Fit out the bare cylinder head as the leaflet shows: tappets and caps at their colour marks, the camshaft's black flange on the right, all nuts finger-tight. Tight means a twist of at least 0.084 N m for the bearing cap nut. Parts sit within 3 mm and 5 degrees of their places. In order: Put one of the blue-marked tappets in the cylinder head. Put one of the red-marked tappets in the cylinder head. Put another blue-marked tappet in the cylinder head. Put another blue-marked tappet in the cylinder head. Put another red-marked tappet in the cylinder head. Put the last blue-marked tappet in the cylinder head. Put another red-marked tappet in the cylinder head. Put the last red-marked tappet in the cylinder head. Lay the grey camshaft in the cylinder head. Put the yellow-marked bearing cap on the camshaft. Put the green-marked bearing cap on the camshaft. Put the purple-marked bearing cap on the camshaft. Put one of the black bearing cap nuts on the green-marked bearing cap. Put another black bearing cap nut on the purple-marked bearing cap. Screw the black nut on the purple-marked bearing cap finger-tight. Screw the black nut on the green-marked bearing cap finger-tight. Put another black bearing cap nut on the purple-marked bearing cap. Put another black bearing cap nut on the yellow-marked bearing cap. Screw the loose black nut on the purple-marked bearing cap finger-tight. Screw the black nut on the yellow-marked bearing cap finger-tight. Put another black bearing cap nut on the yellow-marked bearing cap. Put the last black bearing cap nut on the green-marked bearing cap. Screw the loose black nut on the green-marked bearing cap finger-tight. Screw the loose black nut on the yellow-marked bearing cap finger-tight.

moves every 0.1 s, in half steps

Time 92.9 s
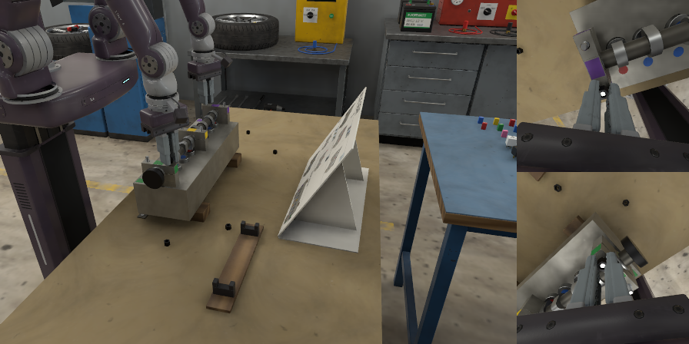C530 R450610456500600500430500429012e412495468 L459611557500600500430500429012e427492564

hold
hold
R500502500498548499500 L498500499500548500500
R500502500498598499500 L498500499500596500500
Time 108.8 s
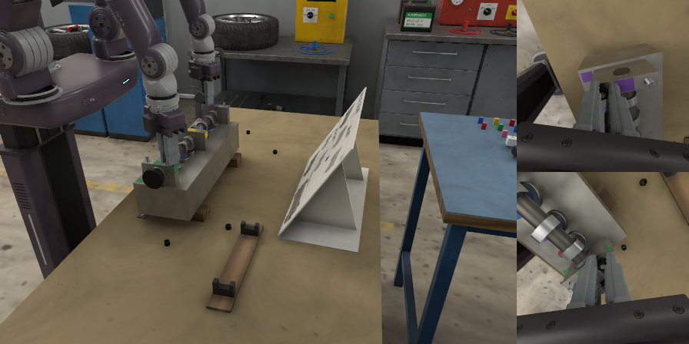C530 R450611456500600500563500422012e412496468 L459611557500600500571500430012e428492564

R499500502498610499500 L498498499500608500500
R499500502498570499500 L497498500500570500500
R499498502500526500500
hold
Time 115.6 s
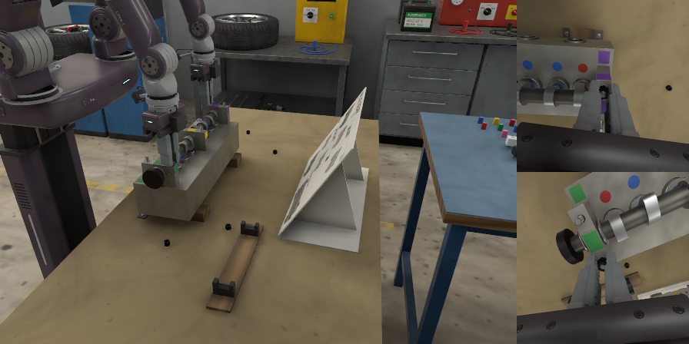C530 R450611456501600499557500582012e412496468 L459611557501600500547500588012e428492564

R498500503500618500500 L497500500502618501500
R498500503500618500500 L497500500500618500500
R498500503501616498500 L497500500500616500500
R498500503501618498500 L497500500500618500500
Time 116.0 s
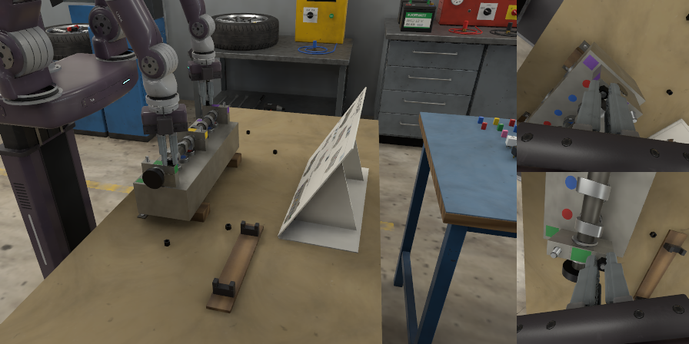C530 R450611456501600499598500520012e412496468 L459612557500600500595500531012e428492564

R498500503500618500500 L497500500500618500500
R498500503500618500500 L497500500500618500500
R499500502500618500500 L497500500500618500500
R499500502500618500500 L497500500500616500500
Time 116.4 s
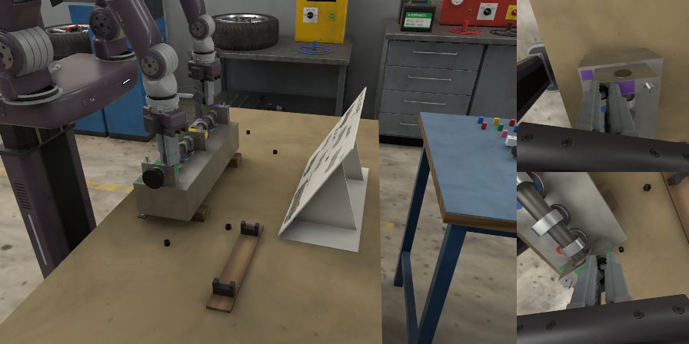C530 R450611456500600500571499430012e412496468 L459612557500600500578500438012e428492564

R499500502500618500500 L499500502500616500500
R499500502500592500500 L499500502500592500500
R499500502500544500500 L500500500500546500500
hold
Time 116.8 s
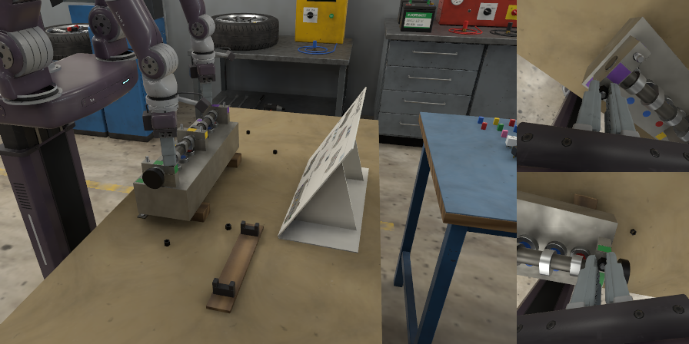C530 R450611456500600500516500401012e412496468 L459612557500600500527500404012e428492564

hold
R499500502500500500510 L497500500500500500510
hold
R499498502500492497500 L500498500500492500500
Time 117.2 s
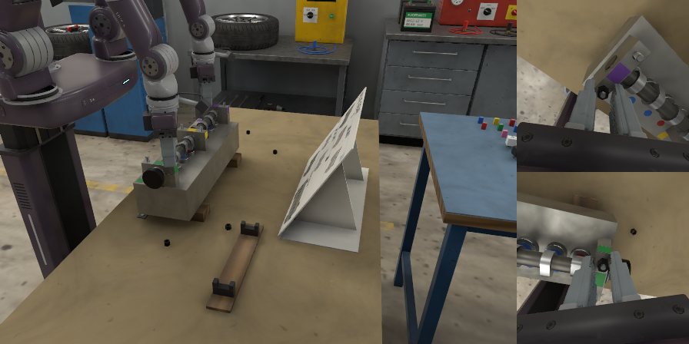C530 R450611456500600500515500401022e412496468 L459612557500600500526500403022e429492564

R499498502500452497500 L499498502498450499500
R497498500500408500500 L497498500498406499500
R497498500500386500500 L497498500500386500500
R497498500500382500500 L500498500500384500500
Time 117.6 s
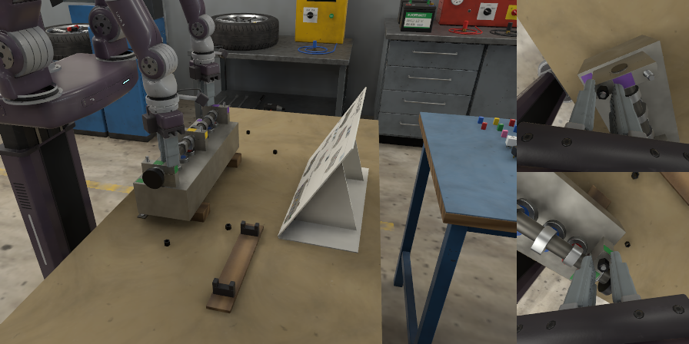C530 R450611456501600500557499418022e412496468 L459612557500600500567499425022e428492564

R497498500500382500500 L499498502500382500500
R499498502500382500500 L497498500500382500500
R499498502500384500500e501500498 L497498500500384500500e494504501
R497498500500384500500 L497498500500384500500
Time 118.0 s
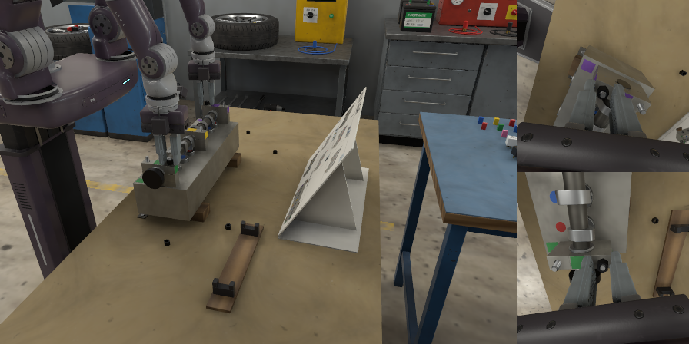C530 R450611456501600500600499502022e412496468 L459612557501600500599499513022e428492564

R497498500500382500500 L497498500500382500500
R498498499500382500500 L497500500500382500500
R498500499500382500500 L499500502499382502500
R499500502500384500500 L500498500499384502500
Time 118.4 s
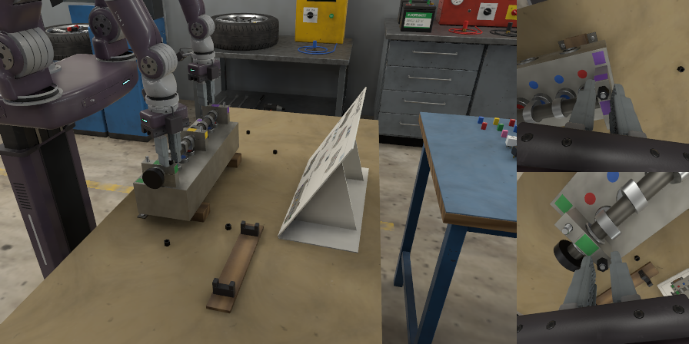C530 R450611456501600500562499578022e412496468 L459612557500600500553500585022e428492564

R499498502500384500500 L498498499500384500500
R497498500500382500500 L497500500500382500500
R497498500500382500500 L497500500500382500500
R497498500500382500500 L497498500500382500500
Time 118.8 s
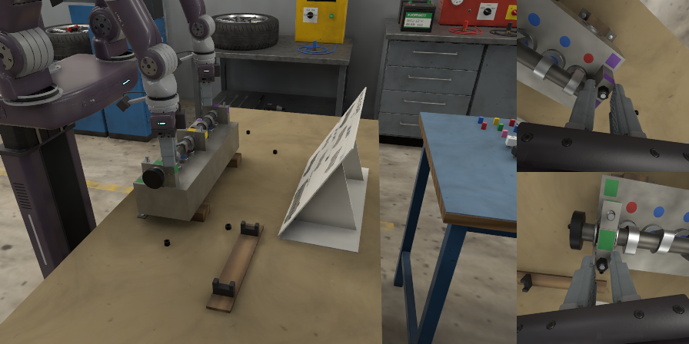C530 R450611456501600500480500598022e412496468 L459612556500600500469500595022e428492564

R497498500498384499500 L497498500500384500500
R497498500498384499500 L499498502500384500500
R499498502500382500500 L499498502500382500500
R499500502500382500500 L497498500501382498500
